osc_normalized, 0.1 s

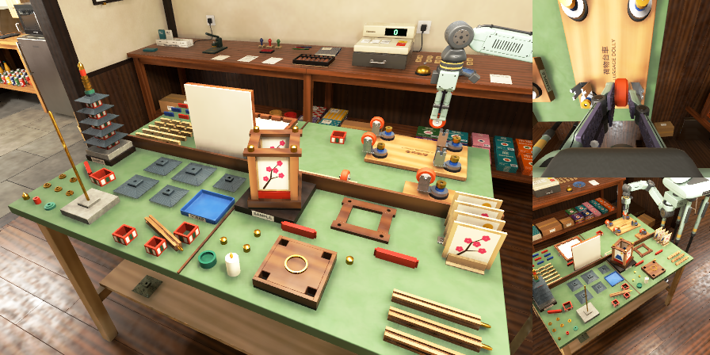R 583 -241 160, 0 0 -100, 15 -99 0, 20. Base. Camera 420 936 642, 51 -66 -56, -81 -58 -5

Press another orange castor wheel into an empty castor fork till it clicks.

[-0.004, -0.004, -0.021, 0.004, -0.002, -0.003, 0.80, 0.000, 0.000, 0.000]
